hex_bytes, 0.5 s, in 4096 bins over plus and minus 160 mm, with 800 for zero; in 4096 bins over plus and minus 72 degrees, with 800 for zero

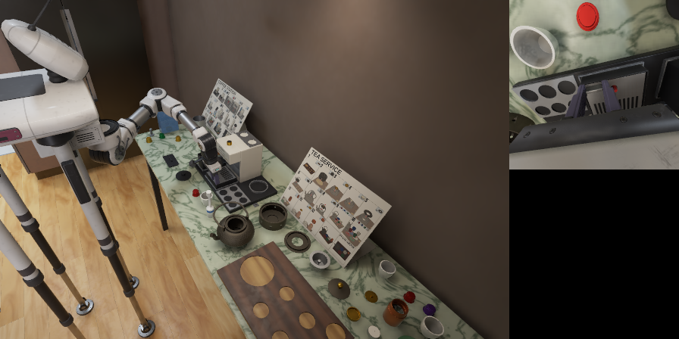R -151 900 1049, 11 99 7, -54 0 84, 29. Base. Camera 964, 3 62 78, 100 -4 0

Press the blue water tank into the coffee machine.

800800800800800800994800800800
